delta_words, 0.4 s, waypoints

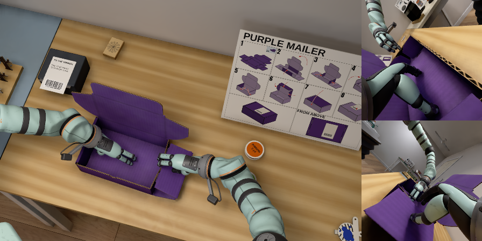R -48 1264 404, -50 85 17, -80 -53 27, 33, tips 13 17 105, 18 62 105, 4 62 105. L -207 1334 456, 3 100 7, -95 1 30, 81, tips 12 6 102, 18 -89 104, 4 -93 104. Base. Camera 1346, -1 92 39, 100 1 0

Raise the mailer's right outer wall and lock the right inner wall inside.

R left 1 down 1 away 2 tipaway 0 close 1t500501499i500500500m500501500 L left 3 down 13 tipaway 0 close 11t505500500i500501500m500511503
